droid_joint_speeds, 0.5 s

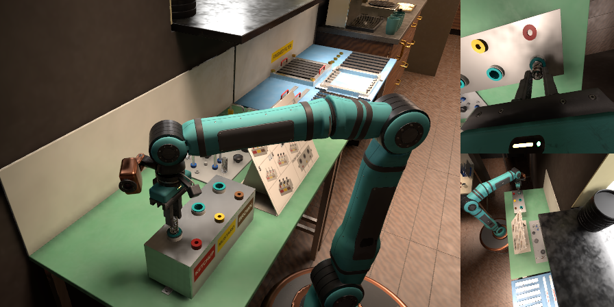R joints -39 -9 105 0 83 38, 454 321 991, 0 0 -100, -1 100 0, 22. Base. Camera -27 892 1666, 41 -73 -54, -86 -51 3

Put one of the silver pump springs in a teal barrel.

[0.00, 0.01, 0.09, 0.00, -0.10, 0.00, 0.69, 0.000, 0.000, 0.000]
